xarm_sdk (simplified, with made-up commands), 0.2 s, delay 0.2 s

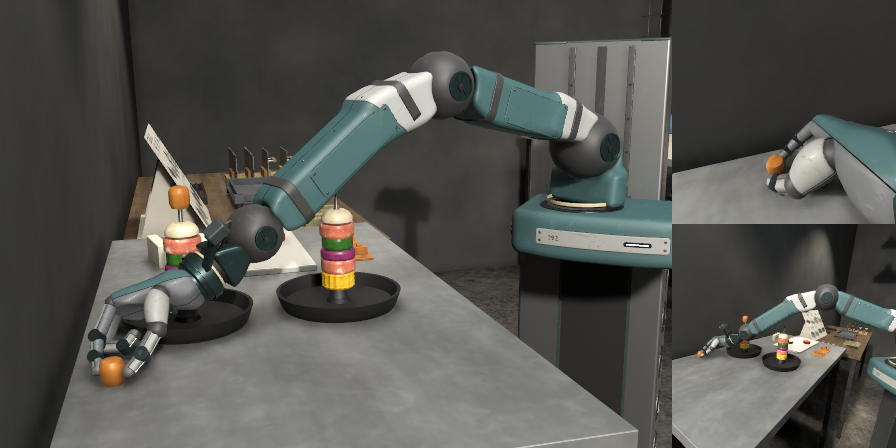R 806 -374 869, 75 20 -63, 26 -97 0, 13, tips 15 27 124, 15 67 125, 6 44 74. Base. Camera 1381 233 1200, -86 -47 -21, -47 88 -3
arm.set_servo_cartesian([806.2, -373.8, 869.2, -179.8, -51.0, 14.7])
arm.set_gripper_position(114)
arm.move_thumb(15.1, 27.3, 124.4)
arm.move_index(14.9, 66.5, 125.4)
arm.move_middle(6.4, 43.9, 73.9)
base.move(0.0, 0.0, 0.0)

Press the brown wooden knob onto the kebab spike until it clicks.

arm.set_servo_cartesian([806.1, -373.8, 869.4, -179.8, -51.0, 14.7])
arm.set_gripper_position(0)
arm.move_thumb(15.6, 33.6, 122.4)
arm.move_index(15.9, 59.7, 123.4)
arm.move_middle(6.4, 43.9, 70.9)
base.move(-0.1, 0.0, 0.0)
